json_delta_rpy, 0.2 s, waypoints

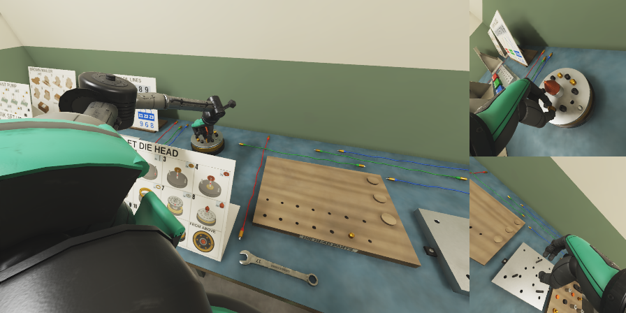R 602 -301 307, 1 0 -100, 87 50 1, 31, tips 15 23 124, 24 70 125, 6 70 125, -10 40 66, -21 39 60. L 461 617 86, 0 1 -100, -1 -100 -1, 3, tips 15 -34 124, 16 -57 126, 7 -45 63, -10 -43 56, -22 -42 51. Base. Head 43 40. Camera 72 58 557, 54 52 -66, 69 -73 -2

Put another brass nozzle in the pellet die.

{"right": {"position": {"x": 0.0, "y": 0.1, "z": 0.1}, "thumb": {"thumb_x": 0.0, "thumb_y": 0.0, "thumb_z": -0.7}, "ring": {"ring_x": -0.1, "ring_y": 0.0, "ring_z": 0.0}, "little": {"little_x": 0.2, "little_y": 0.0, "little_z": 0.1}}, "left": {"position": {"x": -1.1, "y": 0.0, "z": -7.5}, "grip": 0.00, "thumb": {"thumb_x": 1.5, "thumb_y": -12.0, "thumb_z": -3.4}, "index": {"index_x": 1.7, "index_y": 12.1, "index_z": -4.2}, "middle": {"middle_x": 0.0, "middle_y": -0.1, "middle_z": 0.1}, "ring": {"ring_x": -0.1, "ring_y": -0.3, "ring_z": -0.1}, "little": {"little_x": 0.4, "little_y": 0.0, "little_z": -0.1}}}
